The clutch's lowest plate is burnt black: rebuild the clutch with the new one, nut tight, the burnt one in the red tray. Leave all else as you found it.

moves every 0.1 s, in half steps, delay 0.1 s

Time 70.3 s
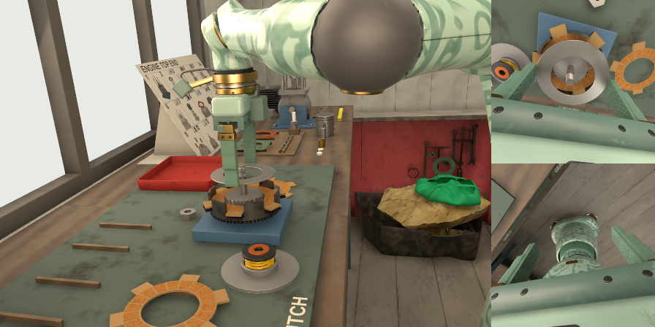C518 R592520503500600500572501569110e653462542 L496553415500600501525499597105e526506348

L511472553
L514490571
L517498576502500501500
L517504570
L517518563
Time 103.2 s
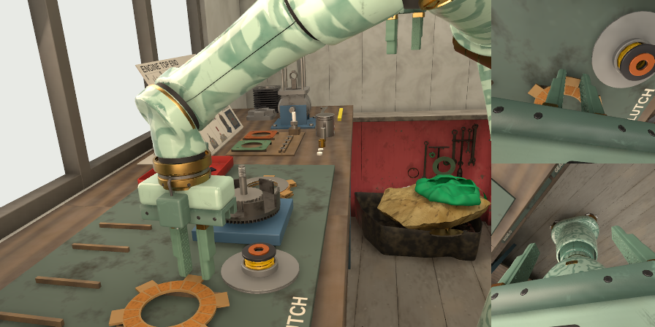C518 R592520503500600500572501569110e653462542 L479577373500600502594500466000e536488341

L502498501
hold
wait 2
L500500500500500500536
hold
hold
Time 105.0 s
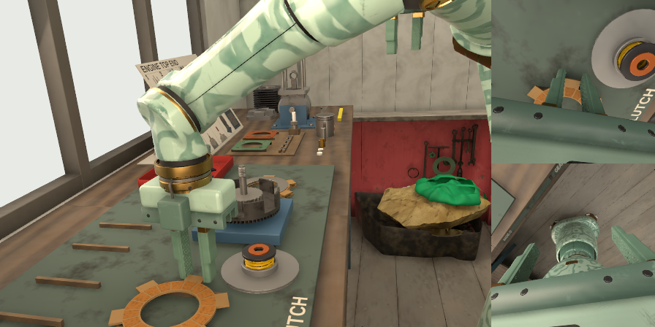C518 R592520503500600500572501569110e653462542 L479577373500600502593500464023e536488341

L508464517
L513456533500498500500e507490498
L520450552500496500500
L526444568500496500500
L528444575500496500500
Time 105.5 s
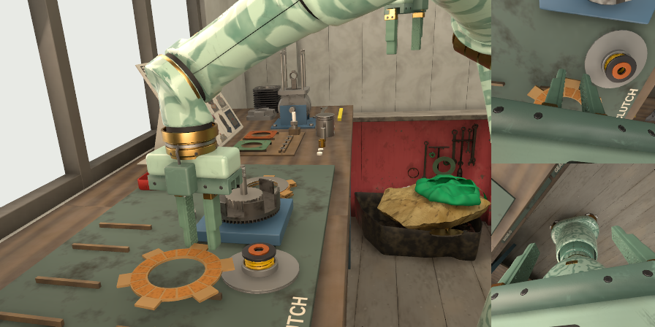C518 R592520503500600500572500569110e653462542 L483566382500600501594501466023e537484341

L529444579500496500500
L530446582502496501500
L531448584502494501500
L534462589500494500500e468520524
L535478594501494498500e459526534
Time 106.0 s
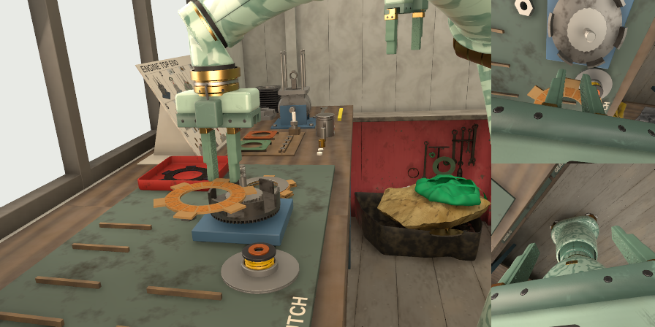C518 R592520503500600500572501569110e653462542 L491551404500600501596501471023e532485346

L530490588502494501500e462504545
L529498584502496501500
L526508568
L520516552502498499500
L511534533
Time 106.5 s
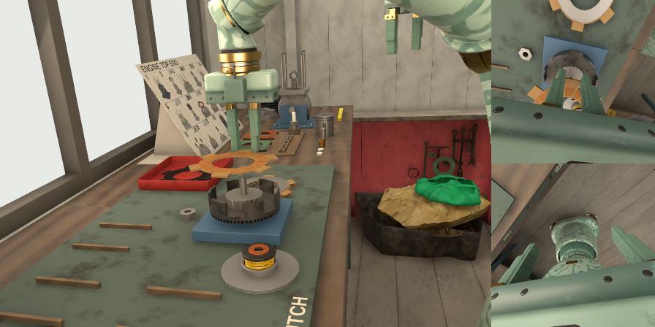C518 R592520503500600500572501569110e653462542 L499551425500600500597500474023e524480359

L508550521502498501500
L505546512
L502534507
L501516502
L500504500
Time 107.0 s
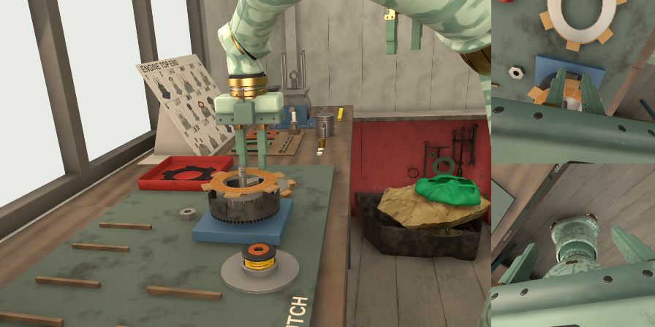C518 R592520503500600500572501569110e653462542 L501561429500600501597500476023e521481364

hold
hold
L501504498
L501510498
L501516498
L501518498
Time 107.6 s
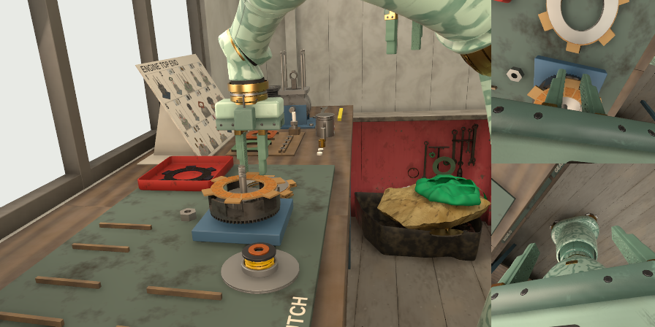C518 R592520503500600500572501569110e653462542 L501563429500600501597500476023e521482364

L502520501
L502520501
L502516501
L502510501
L500504500
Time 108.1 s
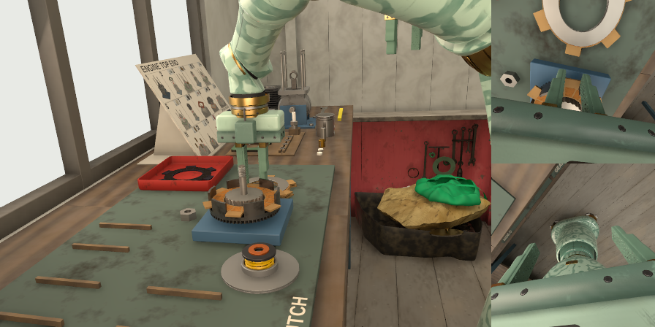C518 R592520503500600500572501569110e653462542 L501568429500600501597500476023e519483365

hold
hold
L502502501502500501513
hold
L500500500
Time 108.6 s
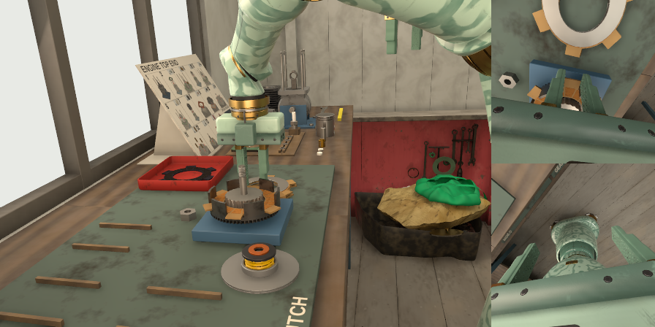C518 R592520503500600500572501569110e653462542 L501569429500600502597500476036e519484365

hold
L500496500
L502488501
L502476499
L502462501
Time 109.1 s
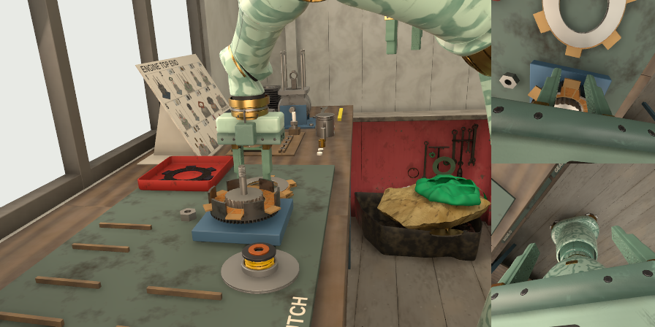C518 R592520503500600500572501569110e653462542 L501567429500600502597500476036e520483364

L501456504500496500513
L504468516500490500500
L506486529500482500523
L509508540500474500500
L509522548500468500518
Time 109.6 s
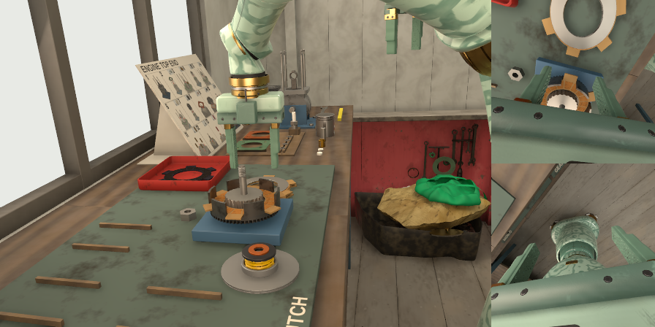C518 R592520503500600500572501569110e653462542 L501560434500600502599500486068e520476371

L509530553500466500500e482492568
L512534552502466501524e484496566
L510536549502468501500
L510532545502470501500
L508524536502476501500
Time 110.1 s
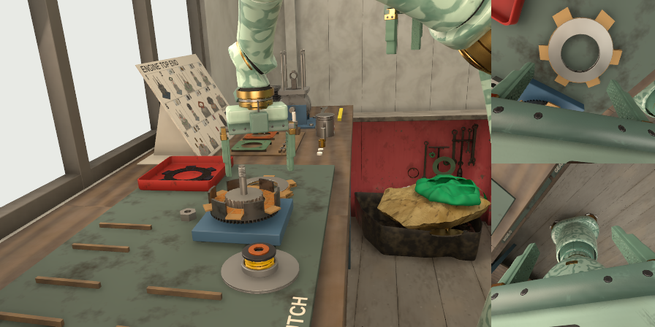C518 R592520503500600500572501569110e653462542 L504569447500600501598500517110e516474390

L506516523502486501500
L503508511502492501500
hold
hold
hold
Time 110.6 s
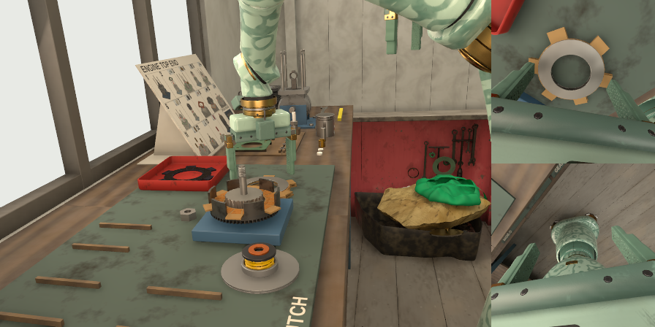C518 R592520503500600500572501569110e653462542 L505572452500600502596500527110e516474394

L501502498
L499506496
L499514496
L499518496
L499516496
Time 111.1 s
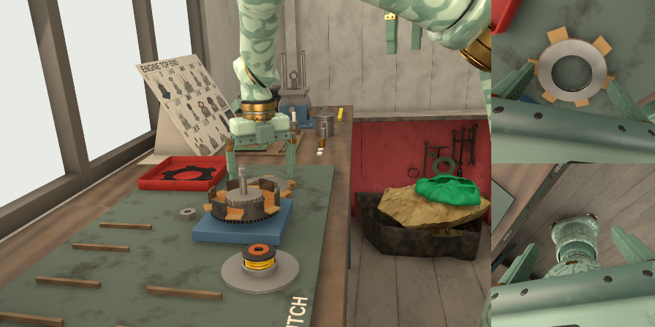C518 R592520503500600500572501569110e653462542 L504575451500600502596500527110e515476394

L501508498
L500504500
hold
L500502500
hold
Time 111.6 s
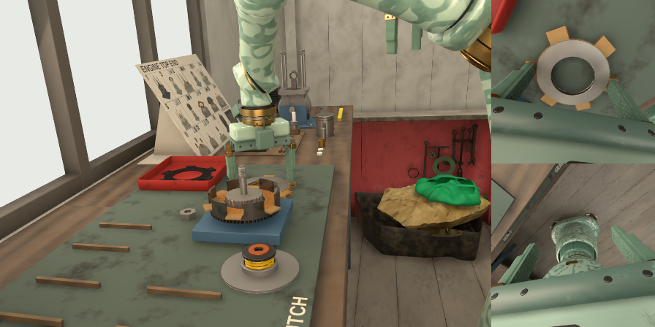C518 R592520503499600500572501569110e653462542 L504577451500600502596499527110e515477395

L500502500500500500487
hold
hold
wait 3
L501490498
L501474496
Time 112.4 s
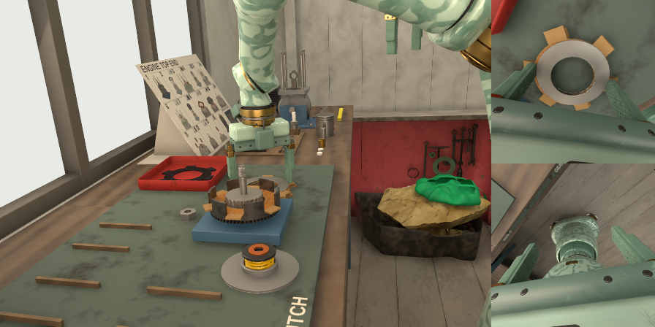C518 R592520503500600500572501569110e653462542 L504576451500600502596499527105e515476394

L498448485
L496428472
L490420455
L487420440
L484428426
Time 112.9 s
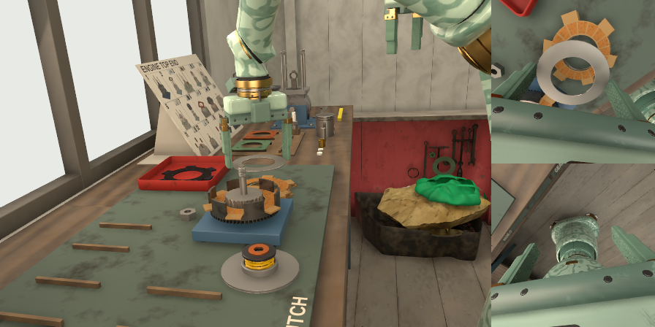C518 R592520503500600500572501569110e653462542 L503560444500600503596499527105e519471384

L481442415498498499500
L480462406e530526407
L480480404e528538412
L484498420e522540433
L489514438
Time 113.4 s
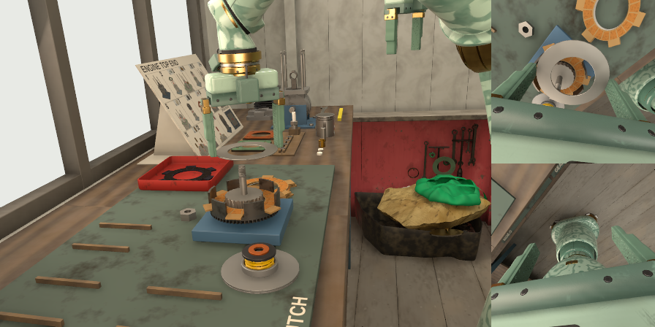C518 R592520503499600500572501569110e653462542 L497550419500600503596499527105e528477355

L492536458
L495550474
L498544485
L500530492
L501514498
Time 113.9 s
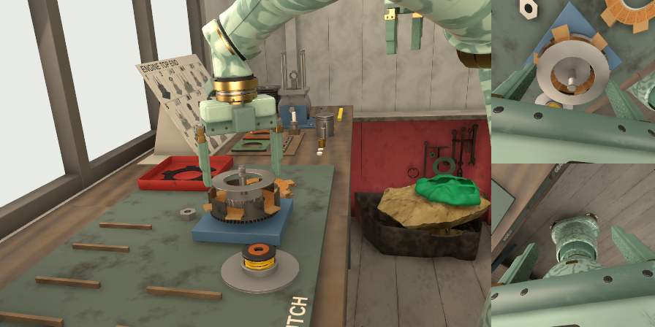C518 R592520503500600500572501569110e653462542 L496560413500600502596499527105e528485350

hold
hold
hold
L501506498
L501514498
L500520500
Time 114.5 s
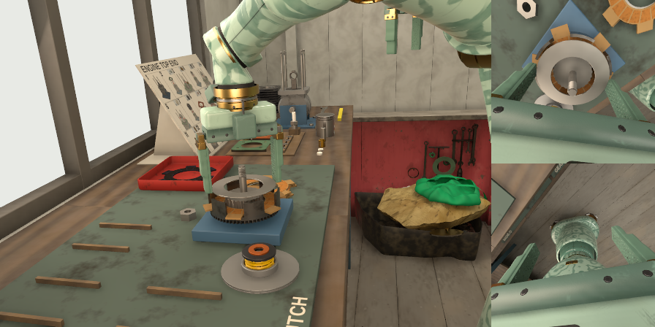C518 R592520503500600500572501569110e653462542 L496563412500600502596499527105e528486350

L502522501
L502520501
L502516499
L501508498
hold
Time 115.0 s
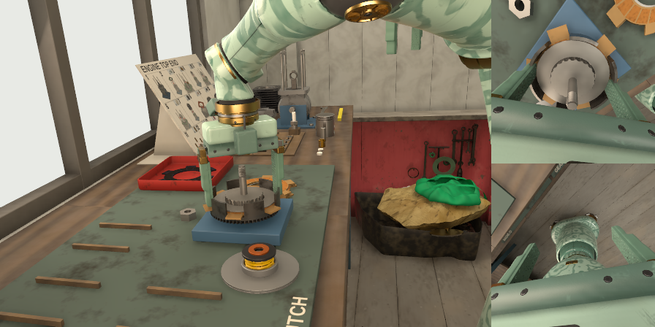C518 R592520503500600500572501569110e653462542 L496568412500600502596499527105e527490350

hold
hold
L500500500498500499510
hold
hold
hold
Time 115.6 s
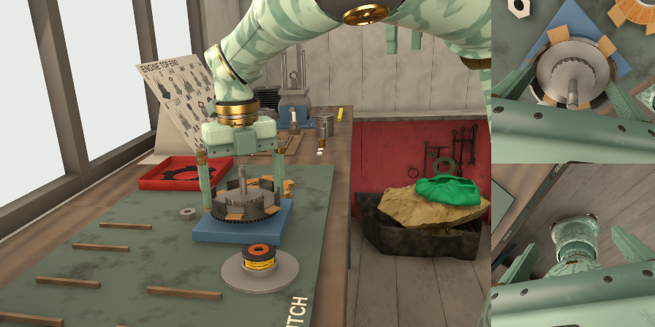C518 R592520503500600500572501569110e653462542 L496568413501600501596499527110e526490350

L502492501
L502482501
L502468501
L501456504500498500500
L500458515500496500492
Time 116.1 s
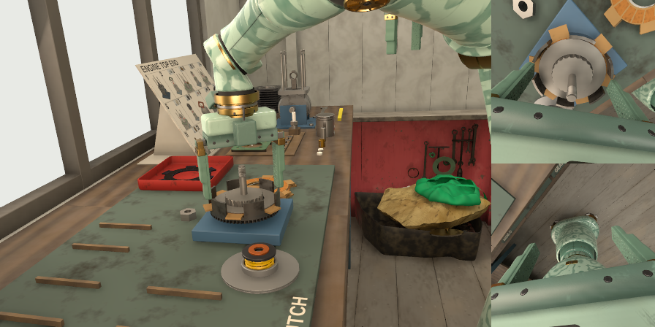C518 R592520503500600500572501569110e653462542 L496561413500600501596499528110e528485351

L497474530500492500500
L495490551502484501487
L495502574502478501500
L496508591500474500485
L495512601500472500500
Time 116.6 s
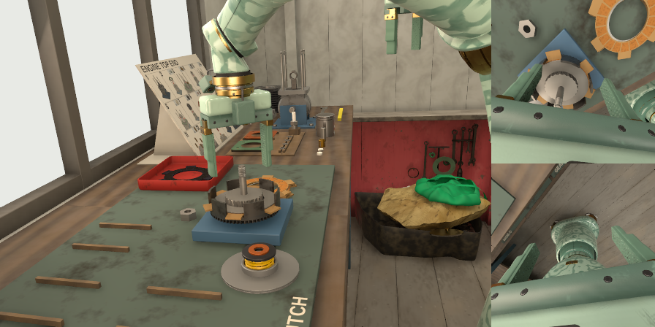C518 R592520503500600500572500569110e653462541 L495559429501600501590499543074e521477367

L495516601502472501486
L496522599504472501500
L496528597504474501486e481508599
L495530593504474501500e478534581
L496530578502476501494e480544561
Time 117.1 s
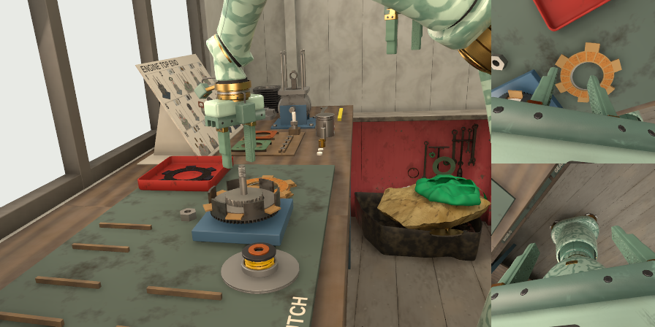C518 R592520503500600500572501569110e653462542 L493566455501600501576499565046e515476395

L496530557501482502500e484542545
L496526534501490502500e491528529
L497526516
L499518504502498501500
L500508500
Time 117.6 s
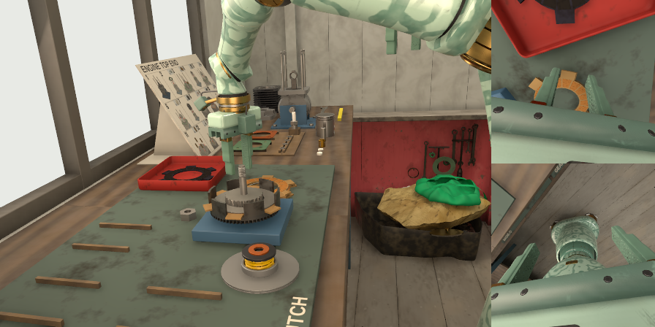C518 R592520503500600500572501569110e653462542 L492573464500600501570499572040e513483404

hold
hold
L499502496
L496506493
L495512494
L495514494500498500500
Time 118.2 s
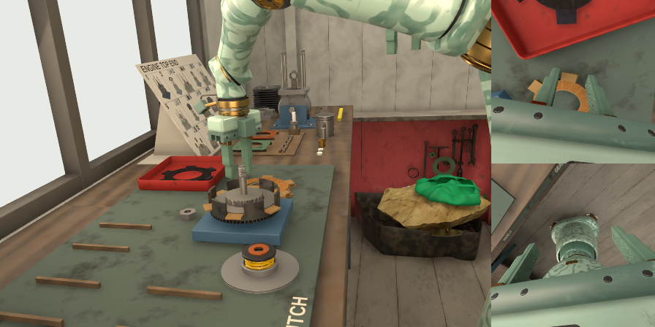C518 R592520503500600500572501569110e653462542 L492574463500600501570499572040e512484403

L497514495
L501510498
L500506500
hold
hold
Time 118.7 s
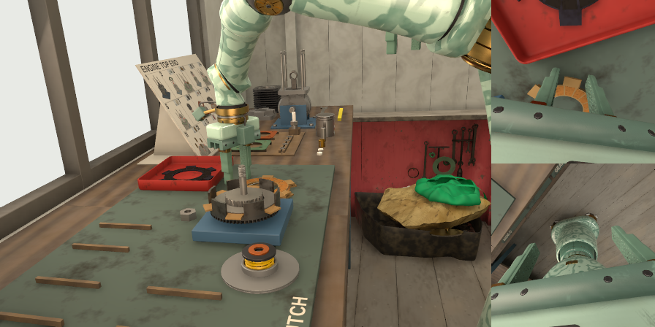C518 R592520503500600500572501569110e653462542 L491578463500600501569499572040e512486404

L502498499500500500460
hold
hold
L500498500
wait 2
L501486498
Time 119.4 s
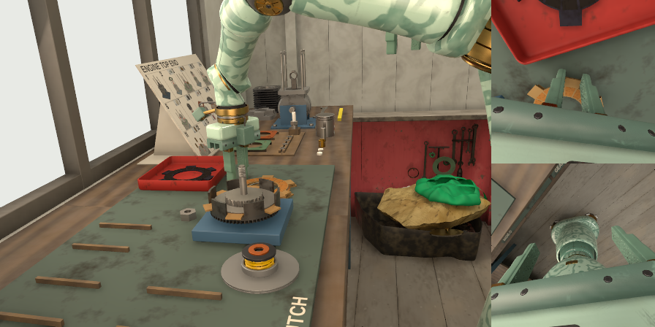C518 R592520503500600500572501569110e653462542 L491577463500600501569499572023e512485404

L501472498
L501448498
L501430496
L499426489500500500500
L497432476
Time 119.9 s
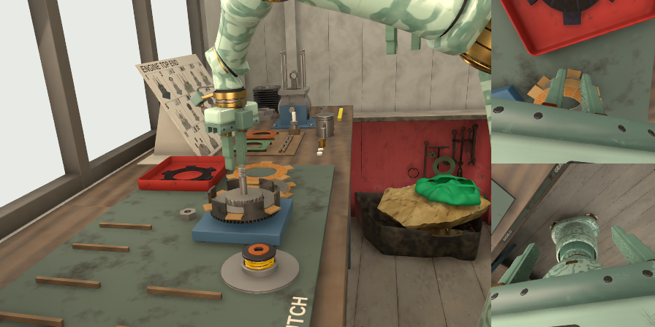C518 R592520503500600500572501569110e653462542 L491565462500600502569499572023e514478399

L492440456
L488448436e508490431
L484456420e509500419
L481464409e511510414
L482480407
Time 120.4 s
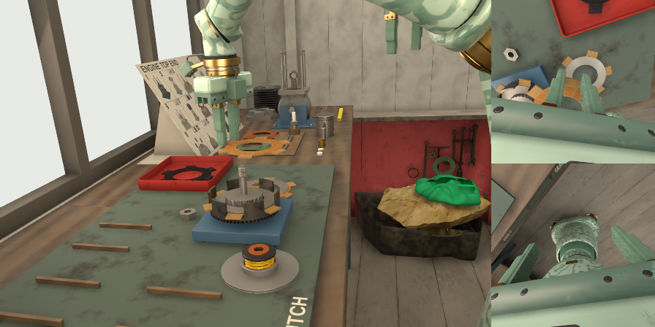C518 R592520503500600500572501569110e653462542 L488551446500600503569498572023e517476379

L483494409
L485508423
L490520443
L492538464
L496552478
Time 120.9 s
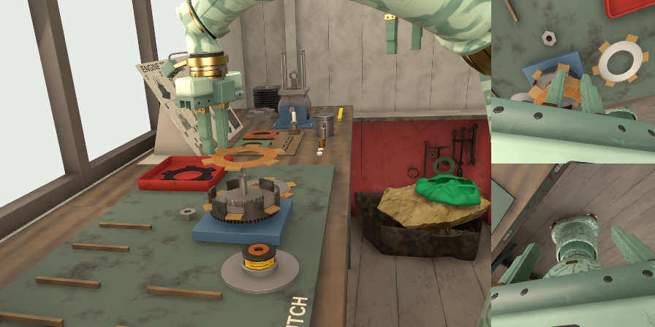C518 R592520503500600500572501569110e653462542 L484552427500600502570498572023e520484364

L500546487
L499530496
L501514498
hold
L502500501
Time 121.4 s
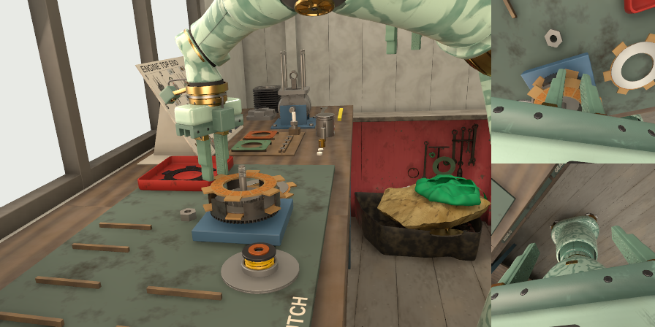C518 R592520503500600500572501569110e653462542 L484561425500600502569499572023e519487364

hold
hold
hold
L501498496
L500498494
hold
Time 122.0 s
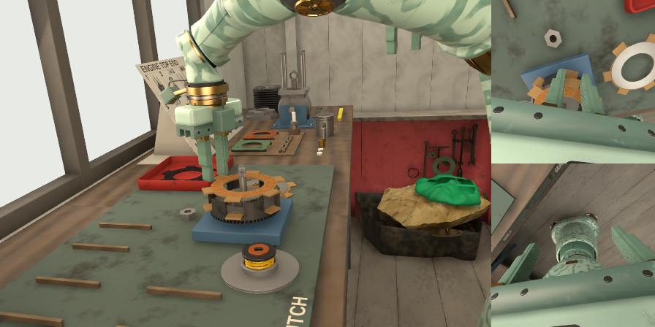C518 R592520503500600500572501569110e653462542 L484562424500600502569499572023e519487363

hold
L501498498
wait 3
L500504500
L500512500
L502518499
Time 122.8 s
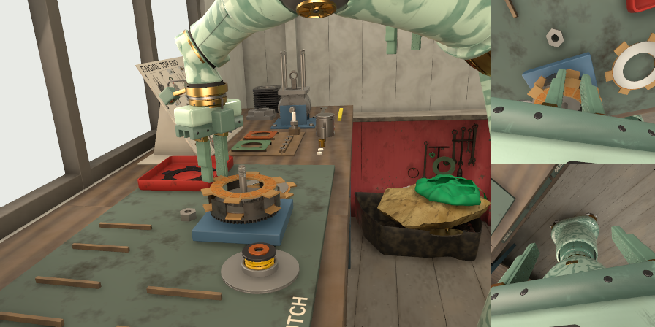C518 R592520503500600500572501569110e653462542 L483562424500600502569499572023e519488363

L502522499
L501518498
L500512500
L502506501
hold
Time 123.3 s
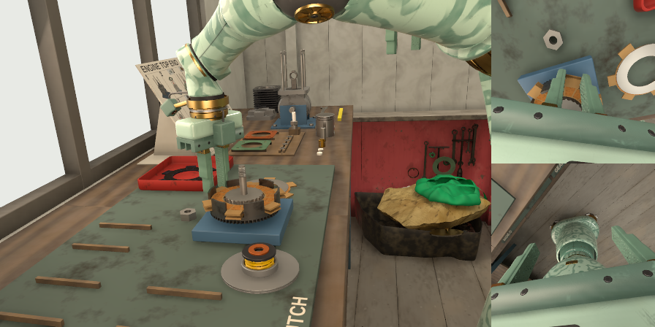C518 R592520503500600500572501569110e653462542 L483567424500600502569499572023e518489364

hold
L501500498
hold
hold
L500500500498500499513
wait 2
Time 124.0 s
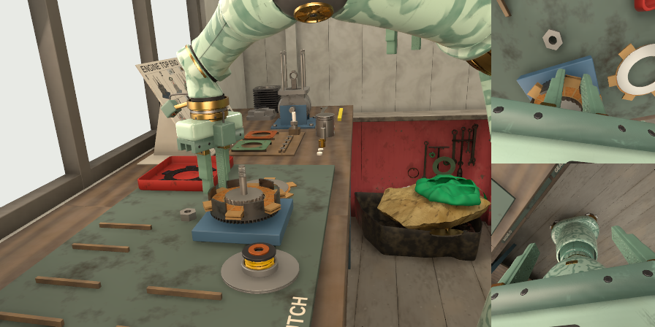C518 R592520503500600500572501569110e653462542 L483567424500600501569499572036e518489364

hold
L501492498
L501480498
L504464501502498501500e505498491
L507450506500496500503e507490492
